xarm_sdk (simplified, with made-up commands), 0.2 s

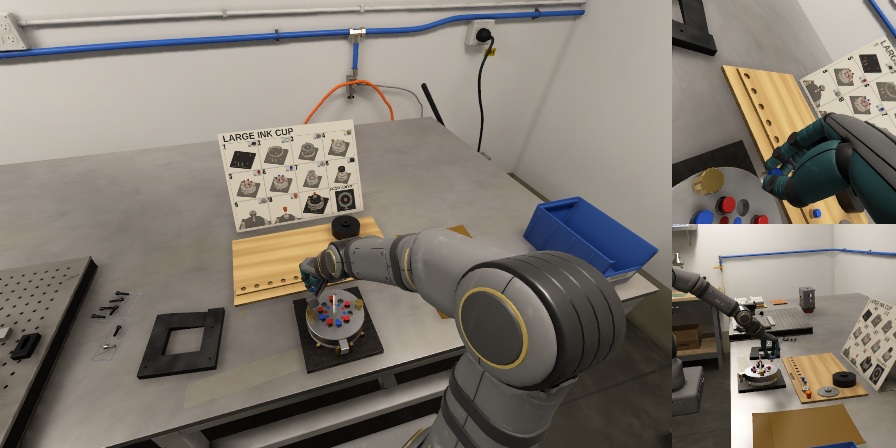R 462 62 92, 4 -6 -100, 92 40 1, 4, tips 13 29 104, 20 45 105, 5 47 105. Base. Camera 20 137 661, 73 -21 -65, -27 -96 0
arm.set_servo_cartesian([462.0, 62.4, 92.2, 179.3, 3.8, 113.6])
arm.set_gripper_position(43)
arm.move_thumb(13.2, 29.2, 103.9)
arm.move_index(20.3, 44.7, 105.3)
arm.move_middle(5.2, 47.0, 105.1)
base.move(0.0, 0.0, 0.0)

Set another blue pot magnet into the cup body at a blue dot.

arm.set_servo_cartesian([451.0, 55.2, 92.9, 179.7, 4.1, 108.1])
arm.set_gripper_position(0)
arm.move_thumb(13.7, 35.4, 102.2)
arm.move_index(19.5, 41.9, 104.3)
arm.move_middle(4.8, 43.4, 103.4)
base.move(0.1, 0.0, 0.0)
